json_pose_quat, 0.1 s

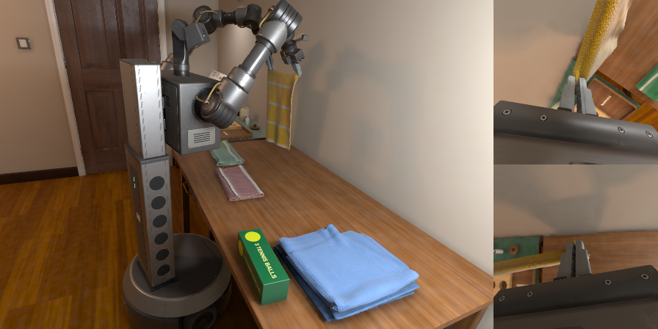R 607 -99 1207, 59 1 -81, -5 -100 -5, 3. L 610 110 1208, 42 -1 -91, -91 -3 -42, 6. Base. Camera -452 -1114 1353, 56 72 -41, 81 -59 6
{"right": {"position": [0.607, -0.099, 1.207], "rotation": [0.014, -0.950, 0.030, -0.310], "gripper": 0.003}, "left": {"position": [0.610, 0.110, 1.208], "rotation": [0.146, -0.699, 0.682, -0.159], "gripper": 0.006}, "base": [0.000, 0.000, 0.000]}

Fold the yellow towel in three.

{"right": {"position": [0.608, -0.104, 1.208], "rotation": [0.008, -0.951, 0.028, -0.308], "gripper": 0.001}, "left": {"position": [0.611, 0.111, 1.210], "rotation": [0.150, -0.701, 0.680, -0.155], "gripper": 0.007}}
